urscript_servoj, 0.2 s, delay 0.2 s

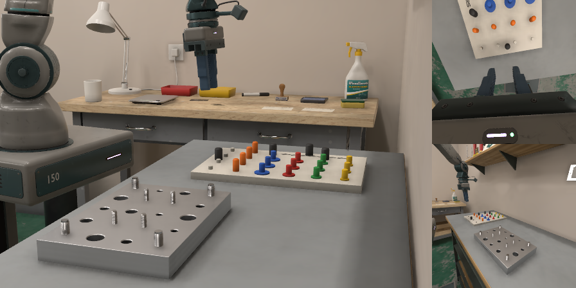R joints -34 4 -2 124 -2 47 30, 384 197 181, 9 1 -100, 8 -100 -1, 31. Torso joints 514. Camera 941 -878 315, -44 87 -22, 89 45 0
servoj([-0.5906, 0.0680, -0.0271, 2.1719, -0.0429, 0.8222, 0.5157])
rq_move(183)
set_torso([0.514])

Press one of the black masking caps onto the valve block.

servoj([-0.5653, 0.2307, -0.0459, 2.2873, -0.1087, 0.4603, 0.4741])
